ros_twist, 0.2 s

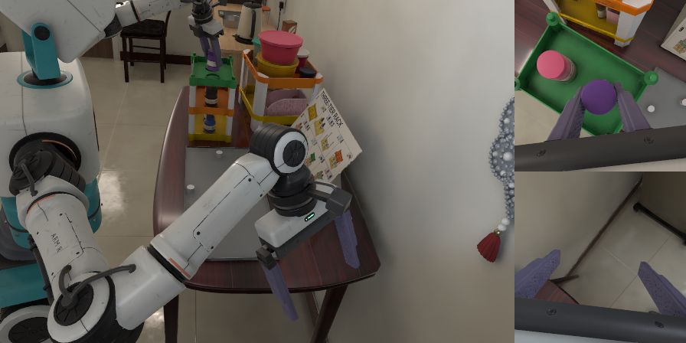R 427 -546 1110, 33 -26 -91, -94 -22 -27, 128. L 616 477 1079, 32 12 -94, 35 -94 0, 45. Base. Camera 94 -864 1626, 41 71 -58, 90 -42 12

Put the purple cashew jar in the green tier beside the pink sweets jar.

right_twist: {linear: {x: 0.000, y: 0.000, z: 0.000}, angular: {x: 0.00, y: 0.00, z: 0.00}}
right_gripper: {position: 0.128}
left_twist: {linear: {x: 0.000, y: -0.002, z: -0.087}, angular: {x: 0.00, y: 0.00, z: 0.00}}
left_gripper: {position: 0.034}
cmd_vel: {linear: {x: 0.000, y: 0.000}, angular: {z: 0.00}}
